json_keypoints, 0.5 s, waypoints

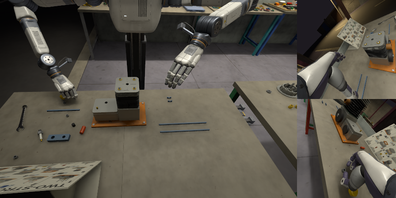R 374 -380 17, 5 5 -100, 71 70 7, 10, tips 17 29 106, 17 65 108, 6 43 74, -10 40 66, -21 39 59. L 545 154 273, 12 -13 -98, -69 70 -18, 96, tips 15 19 119, 21 -112 121, 4 -112 122, -12 -113 118, -28 -111 98. Base. Camera 992 -19 626, -69 10 -72, 9 99 5
{"right": {"points": [368.2, -386.1, 136.5, 363.5, -390.1, 15.8, 384.6, -369.2, 17.9], "thumb": [17.3, 29.5, 106.0], "index": [17.4, 65.2, 107.9], "middle": [6.0, 43.4, 73.8], "ring": [-9.7, 40.1, 65.9], "little": [-21.5, 39.3, 59.4]}, "left": {"points": [530.3, 168.8, 391.1, 505.1, 194.6, 262.8, 584.9, 112.9, 283.2], "thumb": [15.2, 18.6, 119.3], "index": [20.8, -112.0, 120.6], "middle": [4.1, -112.2, 122.0], "ring": [-12.4, -112.7, 118.3], "little": [-28.0, -110.5, 98.0]}, "base": [0.0, 0.0, 0.000]}

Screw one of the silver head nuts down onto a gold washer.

{"right": {"points": [371.4, -382.1, 115.0, 366.6, -386.3, -5.7, 387.8, -365.3, -3.6], "thumb": [17.5, 29.1, 105.7], "index": [17.4, 64.9, 107.8], "middle": [6.0, 43.5, 74.1], "ring": [-9.8, 40.2, 65.3], "little": [-21.3, 39.3, 59.5]}, "left": {"points": [530.6, 168.9, 391.0, 505.3, 194.7, 262.7, 585.1, 113.0, 283.0], "thumb": [15.2, 18.8, 119.1], "ring": [-12.4, -112.9, 118.2], "little": [-28.3, -110.3, 97.5]}, "base": [0.0, 0.1, 0.000]}
